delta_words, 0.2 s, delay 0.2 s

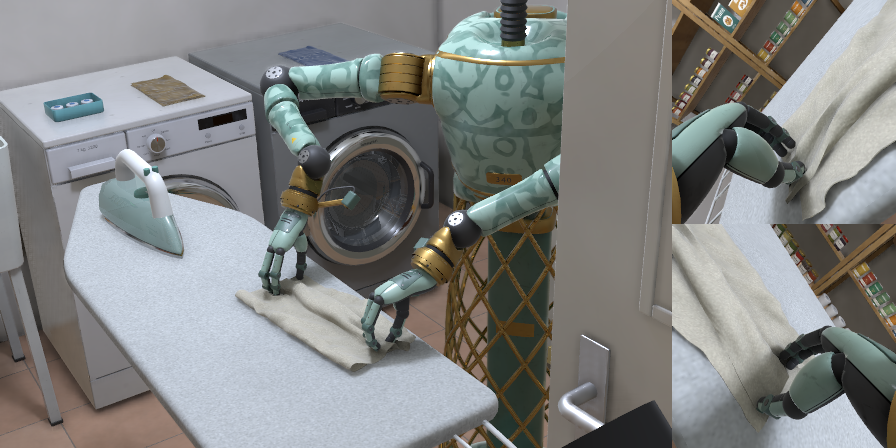R -121 750 1387, -1 100 -1, -63 -1 -78, 49, tips 12 13 105, 18 76 105, 3 73 106. L 25 746 1182, -24 95 -21, 80 31 51, 17, tips 13 -25 104, 18 -54 105, 3 -55 105. Camera 1642, -2 42 91, 100 6 0

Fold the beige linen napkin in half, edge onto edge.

R left 2 down 4 away 1 tipaway 1 cw 3 open 31t501478497i500503500m500514498 L right 1 down 7 away 2 tipaway 0 open 24t501523501i500500500m500500500
